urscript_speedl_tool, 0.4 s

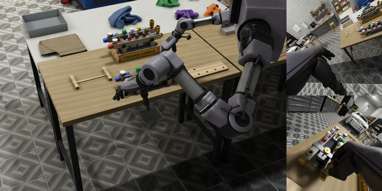R 149 1224 1948, 1 100 0, -88 1 -48, 24, tips 15 27 124, 22 65 125, 5 67 125, -12 41 58, -27 38 52. L -34 877 1099, 0 100 0, 76 0 -65, 96, tips 15 12 123, 26 -105 124, 5 -106 125, -16 -106 122, -40 -102 103. Base. Camera 1335, 0 61 79, 100 1 0

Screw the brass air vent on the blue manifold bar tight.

speedl(in_tool([0.001, 0.004, -0.001, -0.01, 0.01, 1.75]), a=5) # right
rq_move(232) # right
set_thumb([-0.002, -0.010, 0.005]) # right
set_index([0.000, 0.008, 0.004]) # right
set_middle([0.000, 0.005, 0.003]) # right
set_ring([0.000, 0.002, -0.004]) # right
set_little([-0.001, 0.003, -0.002]) # right
speedl(in_tool([0.000, 0.000, 0.000, 0.00, 0.00, 0.00]), a=5) # left
rq_move(0) # left
set_thumb([0.000, 0.000, 0.000]) # left
set_index([0.000, 0.000, 0.000]) # left
set_middle([0.000, 0.000, 0.000]) # left
set_ring([0.000, 0.000, 0.000]) # left
set_little([0.000, 0.000, 0.000]) # left
set_base([0.000, 0.000, 0.000])
